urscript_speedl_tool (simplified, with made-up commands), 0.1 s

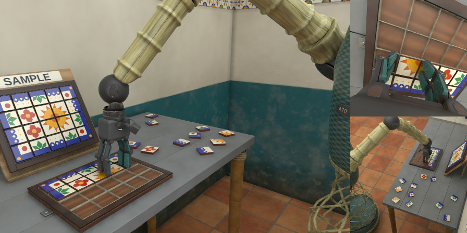R -190 372 753, -6 100 -6, -63 -9 -77, 64. Base. Camera 410, 0 28 96, 100 1 0

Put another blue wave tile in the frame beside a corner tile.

speedl(in_tool([0.008, 0.000, -0.035, 0.00, 0.00, 0.00]), a=5)
rq_move(108)
set_base([0.000, 0.000, 0.00])
